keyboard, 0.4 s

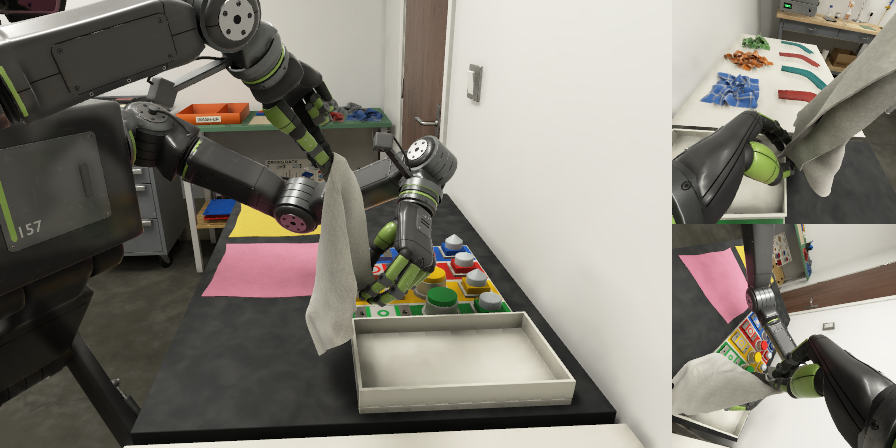R -22 155 604, 55 84 2, -4 0 100, 0, tips 14 39 126, 25 49 125, 7 52 127, -10 41 60, -21 41 54. L 37 346 597, -66 74 -13, -31 -12 94, 22, tips 15 -29 124, 23 -66 126, 6 -65 125, -10 -40 66, -21 -39 59. Base. Camera 494, -1 38 92, 100 2 0

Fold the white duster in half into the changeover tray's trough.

L> x13 thumb 0 -7 0 index 0 9 1 middle -1 7 0
